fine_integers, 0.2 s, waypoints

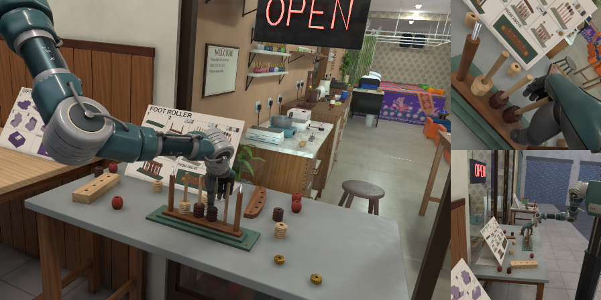R 44 -634 89, 2 -4 -100, 87 -50 3, 63, tips 15 8 125, 21 85 126, 3 85 125, -13 86 122, -28 89 109. Base. Camera -784 -303 504, 88 -38 -28, -37 -93 9
4395,-63425,8946,26865,15487,-95,6270,1486,759,12474,2113,8540,12584,346,8518,12539,-1252,8582,12153,-2788,8850,10948,0,0,0

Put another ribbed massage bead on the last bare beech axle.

4362,-63467,9012,26865,15487,-95,6303,1499,739,12470,2109,8561,12583,350,8539,12542,-1248,8555,12159,-2747,8748,10964,-20,18,1
